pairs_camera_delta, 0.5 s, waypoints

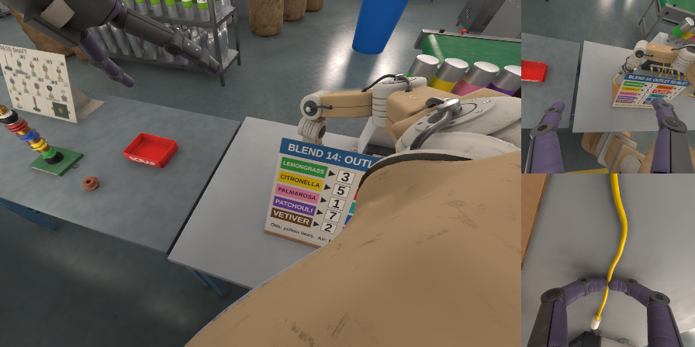R 204 -8 827, 21 54 81, -30 -76 58, 1, tips 0 -10 130, 0 7 131. L -132 -137 292, 33 12 94, 94 3 -33, 126, tips 0 75 146, 0 -74 147. Base. Head -45 52. Camera 648, 0 -61 -79

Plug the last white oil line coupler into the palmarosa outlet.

R: position x=+8 y=-16 z=+13 rotation rx=+0.8 ry=-12.3 rz=-18.7 grip=-1 thumb thumb_x=+0 thumb_y=+5 thumb_z=-2 index index_x=+0 index_y=-8 index_z=-4 | L: position x=+0 y=+0 z=+0 rotation rx=+0.0 ry=+0.0 rz=+0.0 | base forward=+0 left=+0 turn_left=+0.0
